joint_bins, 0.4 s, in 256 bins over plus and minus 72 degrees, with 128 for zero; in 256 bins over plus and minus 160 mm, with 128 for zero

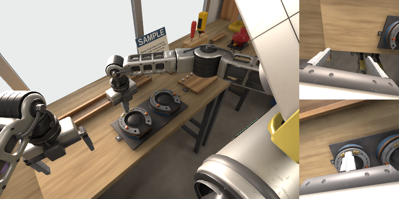R joints 88 -15 -93 42 -90 87 -130, 505 105 76, 1 0 -100, 13 -99 0, 0. L joints 98 78 -85 117 -83 100 -142, 359 343 168, 0 0 -100, -3 -100 0, 110. Torso joints 406. Base. Camera 62 246 582, 60 -35 -72, -56 -83 -6

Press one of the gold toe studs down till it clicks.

126 127 127 126 127 127 127 0 128 128 128 127 128 128 128 255 127 128 128 128
